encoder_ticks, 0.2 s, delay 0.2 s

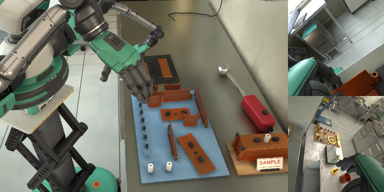R joints 123 34 -73 83 -96 103 -132, 480 -130 578, 0 0 -100, 100 0 0, 96, tips 15 -12 123, 21 106 124, 4 106 125, -13 107 122, -28 104 102. L joints 59 97 -94 78 109 -97 -173, 147 602 69, -4 -3 -100, 84 54 -6, 3, tips 15 -37 125, 23 -55 126, 6 -55 125, -10 -43 56, -22 -42 51. Torso joints 386. Base. Camera 720 -552 990, -31 67 -68, 90 43 1
3444,2440,1213,2997,957,3222,543,96,15,-12,123,21,106,124,4,106,125,-13,107,122,-28,104,102,2723,3154,981,2932,3287,950,85,3,15,-37,125,23,-55,126,6,-55,125,-10,-43,56,-22,-42,51,386,0,0,2048

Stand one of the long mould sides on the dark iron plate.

3444,2438,1213,2995,956,3221,542,96,15,-12,123,21,106,124,4,106,125,-13,107,122,-28,104,102,2823,3193,984,2968,3285,861,154,30,15,-24,125,23,-69,126,6,-69,125,-10,-42,60,-22,-40,55,386,0,0,2048
